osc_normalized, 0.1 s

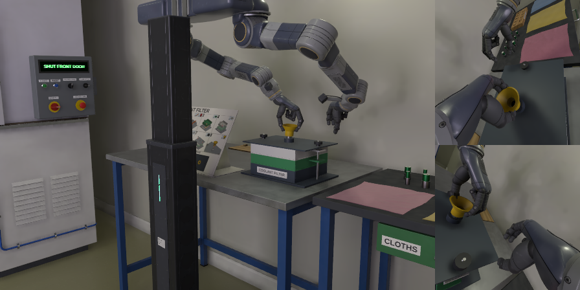R 408 -339 1071, 28 32 -91, 60 68 42, 45, tips 14 16 124, 24 77 125, 6 76 125, -10 40 66, -22 39 60. L 332 -184 1056, -2 0 -100, -65 76 1, 34, tips 15 -24 123, 23 -76 124, 6 -71 124, -10 -43 56, -22 -42 51. Base. Camera -952 -1175 1270, 66 73 -17, 74 -67 -1

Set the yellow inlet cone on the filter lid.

[0.000, 0.000, 0.000, 0.000, 0.000, 0.000, 0.05, 0.000, 0.000, 0.000, 0.000, 0.000, 0.000, 0.000, 0.000, 0.000, 0.000, 0.000, 0.000, 0.000, 0.000, 0.000, 0.000, 0.000, 0.000, 0.000, 0.000, 0.000, 0.60, 0.000, 0.000, 0.000, 0.000, 0.000, 0.000, 0.000, 0.000, 0.000, 0.000, 0.000, 0.000, 0.000, 0.000, 0.000, 0.000, 0.000, 0.000]
